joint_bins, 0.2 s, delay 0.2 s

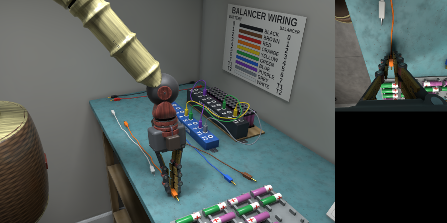R joints 30 6 73 60 -16 35 73, 513 -324 27, 0 -19 -98, 100 0 0, 10. Torso joints 300. Base. Camera 239 -877 576, 38 80 -45, 90 -43 0

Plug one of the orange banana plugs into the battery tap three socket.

133 144 103 113 163 161 109 0 128 128 128 128
